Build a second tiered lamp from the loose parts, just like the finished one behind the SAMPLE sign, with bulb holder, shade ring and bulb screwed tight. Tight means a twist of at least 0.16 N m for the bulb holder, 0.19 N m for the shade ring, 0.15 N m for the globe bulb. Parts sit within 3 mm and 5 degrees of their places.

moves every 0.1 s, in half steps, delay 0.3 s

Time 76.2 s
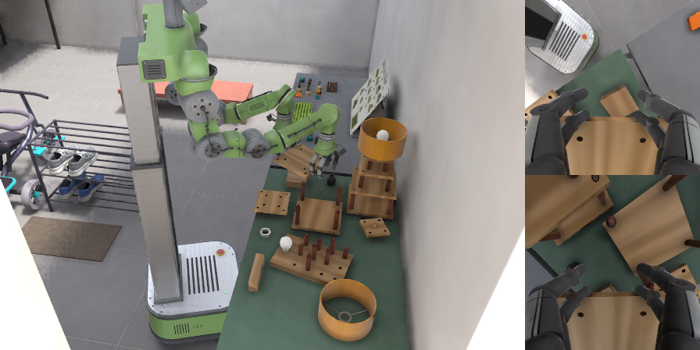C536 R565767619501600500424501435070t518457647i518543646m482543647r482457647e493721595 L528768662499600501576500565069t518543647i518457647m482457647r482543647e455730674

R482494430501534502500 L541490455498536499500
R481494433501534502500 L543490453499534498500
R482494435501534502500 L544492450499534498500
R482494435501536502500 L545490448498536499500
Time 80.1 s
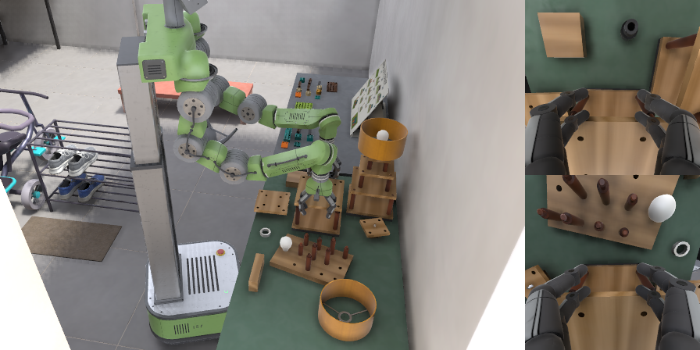C536 R553773568501600501402500521070t518457647i518543646m482543646r482457647e478730577 L565772624501600501598500479069t518543647i518457647m482457647r482543646e493714653

R500510506 L495512497
L495508497
Lr500498501e506478498
Le506476498
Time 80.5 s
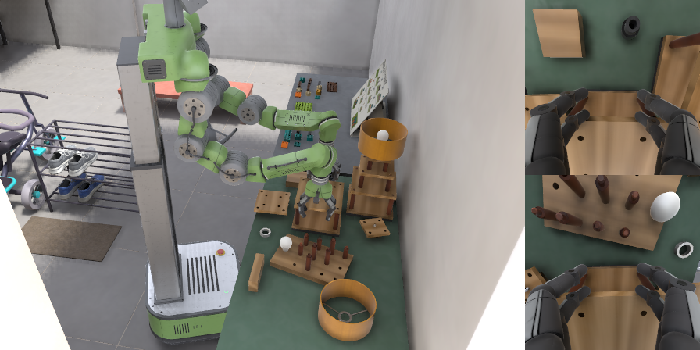C536 R553776568500600501402500521070t518457647i518543646m482543646r482457647e477731577 L564776624500600501598500479069t518543647i518457647m482457647r482543646e493714653

hold
hold
R497496497t500505500i500495500m500494500r500505500 L495496505m500500499
R494496487t500511500i500489500m500489500r500511500 L497496513
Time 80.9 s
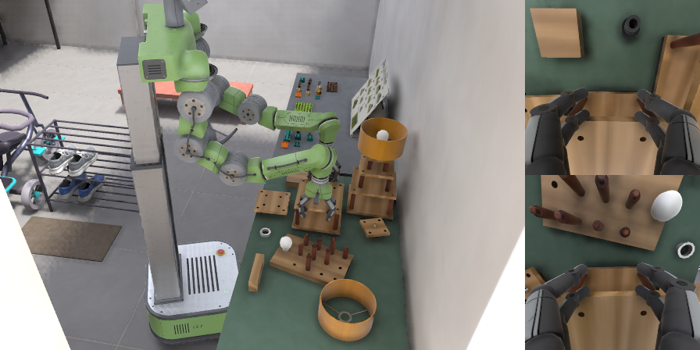C536 R553777568500600501402500521070t518457647i518543646m482543646r482457647e477731577 L565776624501600501598500479069t518543647i518457647m482457647r482543647e493714653

R493496483t500512500i500488500m500488500r500512500 L501498518
R494496485t500512500i500488500m500488500r500512500 L501496518500500500500r500500499
R498490492t500511500i500488500m500488500r500512500 L499488513r500501499
R498480499t500505499i500494499m500494499r500506499 L498476507r500501500
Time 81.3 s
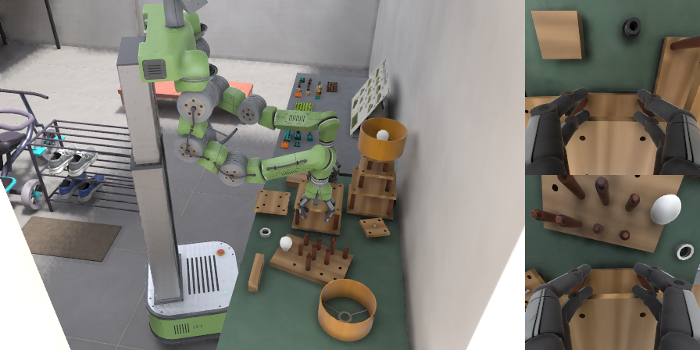C536 R552776566501600501402500521052t518467647i518534646m482534647r482465647e477731576 L565776626501600501598500478069t518543647i518457647m482457646r482542647e492714654

R498466501500504500500t500513496i500483495m500482495r500518495 L494466508
R499462498501508502500t500502500i500497500m500498500r500503500 L488460516500498500500
R509468487499516502500t500506499i500492499m500492498r500509498 L475468538501490502500
R522480475498524501500t500496502i500505503m500505503r500495503 L465480562501480502500
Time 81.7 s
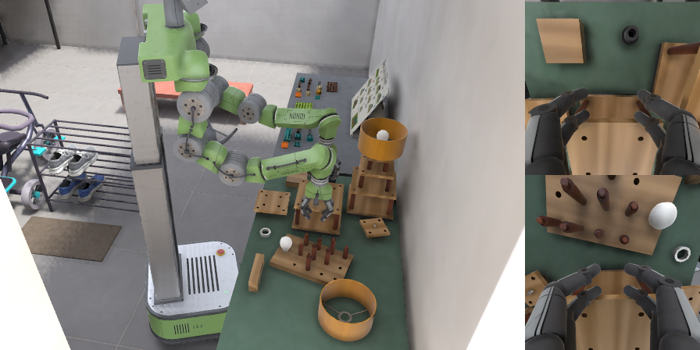C536 R552773565501600501402500522028t518478646i518522645m482521645r482478645e477729576 L565772628501600501598500479069t518543647i518457647m482457646r482543647e492714655

R532492466500532500500m500504502r500496502 L452490586500468500500
R537498461500534500500 L441496606500456500500
R528500467498528499500r500498500 L433502617501450502500
R517498479498518499500m500501500 L430506622501446502500
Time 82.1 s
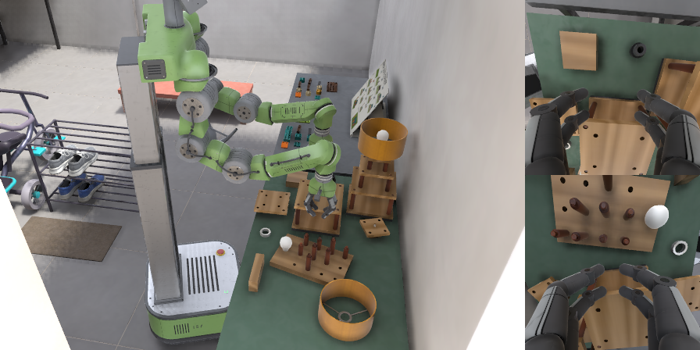C536 R557769559500600501409499541027t518479647i518521647m482520647r482479647e483726574 L557767642501600501600499496069t518543647i518457647m482457646r482543647e485718661

R506498490 L430508622501446502500
L431506623501446502500
R498498501 L433506623501446504500
R499498502500502500500 L433504623501446504500
